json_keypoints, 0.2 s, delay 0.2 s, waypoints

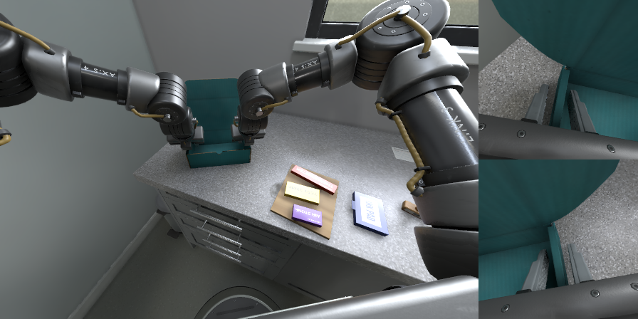R 633 -106 38, 59 -3 -81, -1 -100 3, 30. L 637 105 37, 58 4 -81, 0 -100 -5, 30. Base. Head -8 44. Camera 131 -11 423, 71 -10 -70, -14 -99 0
{"right": {"points": [562.2, -102.0, 134.6, 633.1, -80.6, 36.8, 632.5, -131.0, 38.4]}, "left": {"points": [567.5, 99.6, 134.8, 637.2, 79.3, 36.0, 637.1, 129.7, 38.5]}, "base": [0.0, 0.0, 0.000], "head": [-0.141, 0.770]}

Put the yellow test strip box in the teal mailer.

{"right": {"points": [562.2, -102.4, 133.5, 633.1, -81.0, 35.8, 632.5, -131.3, 37.3]}, "left": {"points": [567.0, 98.8, 133.7, 637.9, 77.3, 35.9, 637.9, 127.7, 37.9]}, "base": [0.1, 0.0, -0.001]}
